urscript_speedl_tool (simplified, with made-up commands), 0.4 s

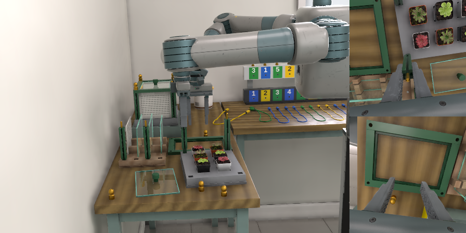R 78 487 1771, 0 100 0, -100 0 1, 60. L 13 431 1563, -1 100 0, 6 0 -100, 20. Base. Camera 586, -1 25 97, 100 5 0

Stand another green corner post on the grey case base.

right: speedl(in_tool([0.000, -0.001, -0.001, 0.00, 0.00, 0.00]), a=5)
right: rq_move(136)
left: speedl(in_tool([-0.001, 0.000, 0.055, 0.00, 0.00, 0.00]), a=5)
left: rq_move(255)
set_base([0.000, 0.000, 0.000])
